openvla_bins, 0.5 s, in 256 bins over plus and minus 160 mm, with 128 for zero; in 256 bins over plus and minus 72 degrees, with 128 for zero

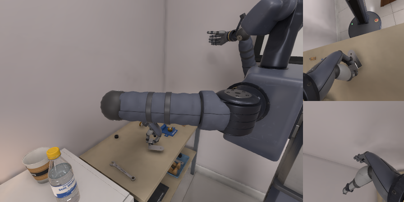R 394 -444 1000, -87 -25 44, 47 -10 88, 96, tips 15 -12 123, 21 106 124, 4 106 125, -13 107 122, -28 104 102. L -12 230 840, -42 79 45, -90 -42 -11, 1, tips 15 -39 124, 24 -55 125, 7 -54 125, -10 -42 56, -22 -42 51. Base. Camera 603, -1 -92 -39

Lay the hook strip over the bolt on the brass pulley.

128 128 128 128 128 128 255 128 128 128 128 128 128 128 128 128 128 128 128 128 128 128 151 72 167 129 144 135 0 128 128 128 128 128 128 128 128 128 128 128 128 128 128 128 128 128 128
